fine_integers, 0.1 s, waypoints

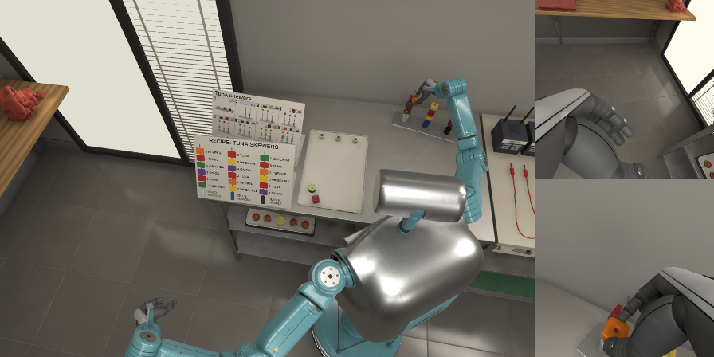R 573 -540 231, 23 29 -93, 75 -66 -1, 13, tips 15 27 124, 15 66 125, 7 44 63. L 218 684 340, 37 -64 -67, -52 -74 42, 36, tips 15 -21 125, 21 -72 126, 4 -72 125. Base. Camera -176 470 1433, 49 -19 -85, -45 -89 -6
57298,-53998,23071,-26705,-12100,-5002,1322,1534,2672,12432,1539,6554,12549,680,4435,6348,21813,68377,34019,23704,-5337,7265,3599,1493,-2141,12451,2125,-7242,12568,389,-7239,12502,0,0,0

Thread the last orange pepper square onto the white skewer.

59102,-58819,24743,-27936,-10018,-5191,28,1626,3621,12231,1650,5690,12354,675,4397,6392,21762,68430,34019,23646,-5496,7210,3513,1489,-2152,12452,2122,-7256,12569,461,-7286,12542,-14,-16,0
